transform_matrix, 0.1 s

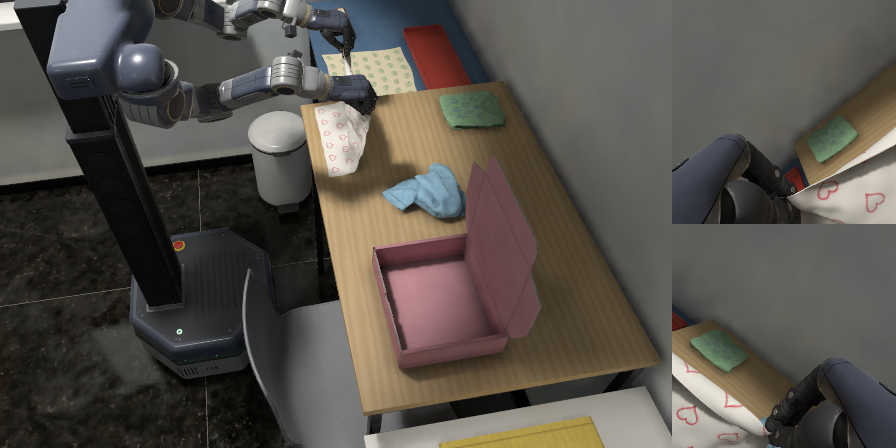R 546 -126 1059, 39 4 -92, 92 8 39, 0, tips 13 42 125, 24 48 125, 6 51 125, -10 43 56, -22 42 51. L 547 120 1058, 39 -3 -92, -92 8 -39, 0, tips 14 -44 125, 24 -47 125, 7 -50 127, -11 -43 56, -22 -42 51. Base. Camera 296 -1223 1996, 10 62 -78, 98 -17 -1
right matrix: -0.086 0.918 0.387 0.546 0.996 0.077 0.041 -0.126 0.008 0.389 -0.921 1.059; gripper: 0.000; thumb: 0.013 0.042 0.125; index: 0.024 0.048 0.125; middle: 0.006 0.051 0.125; ring: -0.010 0.043 0.056; little: -0.022 0.042 0.051
left matrix: -0.088 -0.917 0.388 0.547 -0.996 0.082 -0.033 0.120 -0.002 -0.389 -0.921 1.058; gripper: 0.000; thumb: 0.014 -0.044 0.125; index: 0.024 -0.047 0.125; middle: 0.007 -0.050 0.127; ring: -0.011 -0.043 0.056; little: -0.022 -0.042 0.051
base: 0.000 0.000 0.000

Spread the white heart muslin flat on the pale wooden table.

right matrix: -0.086 0.935 0.343 0.569 0.996 0.080 0.031 -0.127 0.001 0.345 -0.939 1.039; thumb: 0.021 0.086 0.098; index: 0.017 0.029 0.114; middle: 0.004 0.031 0.112; ring: -0.011 0.042 0.056; little: -0.021 0.042 0.051
left matrix: -0.088 -0.934 0.347 0.570 -0.996 0.084 -0.026 0.120 -0.005 -0.348 -0.937 1.039; thumb: 0.021 -0.088 0.099; index: 0.016 -0.027 0.113; middle: 0.003 -0.027 0.111; ring: -0.011 -0.043 0.055; little: -0.021 -0.042 0.051
